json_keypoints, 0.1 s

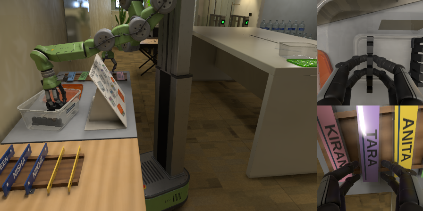R 149 -511 898, 0 0 -100, 91 -40 0, 51, tips 18 -34 146, 18 34 146, -18 34 146, -18 -33 146. L 574 29 903, -18 10 -98, 54 84 -1, 7, tips 19 10 145, 18 -12 146, -18 -12 146, -18 11 145. Base. Camera 658 1245 1410, -44 -80 -41, -88 47 3
{"right": {"points": [149.3, -510.8, 1017.7, 116.8, -496.1, 897.7, 182.1, -525.0, 897.7], "thumb": [18.4, -33.7, 146.4], "index": [18.4, 33.7, 146.4], "middle": [-18.4, 33.7, 146.4], "ring": [-18.4, -33.0, 146.4]}, "left": {"points": [595.9, 16.8, 1020.7, 581.7, 40.3, 903.1, 567.2, 17.9, 903.4], "thumb": [18.6, 10.4, 145.5], "index": [18.4, -12.3, 146.1], "middle": [-18.4, -11.7, 145.8], "ring": [-18.4, 11.1, 145.4]}, "base": [0.0, 0.0, 0.000]}

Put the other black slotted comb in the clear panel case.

{"right": {"points": [149.1, -510.3, 1017.8, 116.6, -495.7, 897.8, 181.8, -524.6, 897.9], "thumb": [18.4, -33.0, 146.7], "index": [18.4, 34.2, 146.7], "middle": [-18.4, 34.2, 146.7], "ring": [-18.4, -33.5, 145.6]}, "left": {"points": [594.9, 16.1, 1012.1, 580.1, 36.6, 894.3, 569.1, 19.9, 894.5], "thumb": [18.5, -21.7, 123.7], "index": [18.4, 33.0, 111.0], "middle": [-18.4, 33.1, 111.1], "ring": [-18.4, -32.9, 112.5]}}
